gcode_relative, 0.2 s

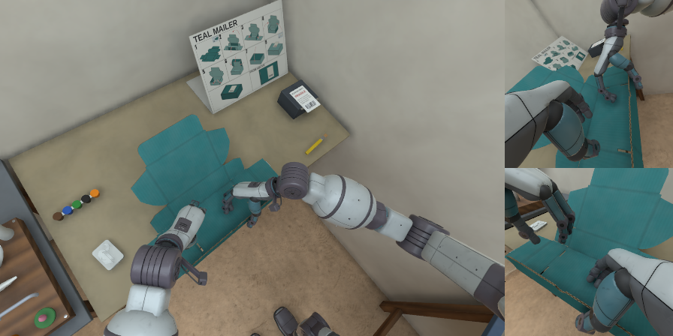R 571 -58 37, -29 38 -88, 94 27 -19, 69, tips 21 12 153, 30 103 154, 6 100 154. L 616 93 103, 6 -7 -100, -57 81 -9, 48, tips 21 -24 153, 30 -92 155, 6 -92 154. Base. Camera 456 173 950, 22 -37 -90, -62 -76 16

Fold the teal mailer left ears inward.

T1 G91 G1 X0.0 Y0.0 Z0.0 A0.0 B0.0 C0.0 S77.2
T1 M100 (middle) 0.8 1.3 0.2
T2 G91 G1 X-10.8 Y11.6 Z8.5 A-2.1 B-1.1 C7.6 S47.8
